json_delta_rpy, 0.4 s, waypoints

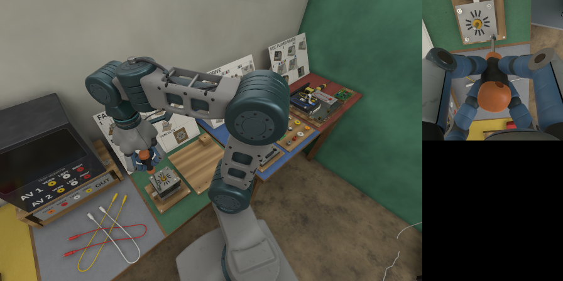R 395 196 1098, 0 0 -100, -82 57 0, 27, tips 0 -23 156, 23 0 157, 0 23 157, -20 0 156. Base. Camera 13 134 1562, 62 -24 -75, -37 -93 0

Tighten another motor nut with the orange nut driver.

{"arm": {"position": {"x": 0.0, "y": 0.0, "z": -2.0}, "rotation": {"roll": 0.0, "pitch": 0.0, "yaw": -0.4}, "grip": 0.08, "thumb": {"thumb_x": 1.0, "thumb_y": 19.0, "thumb_z": -9.0}, "index": {"index_x": -33.6, "index_y": 2.0, "index_z": -21.6}, "middle": {"middle_x": 2.0, "middle_y": -36.0, "middle_z": -22.9}, "ring": {"ring_x": 27.5, "ring_y": 2.5, "ring_z": -16.0}}}
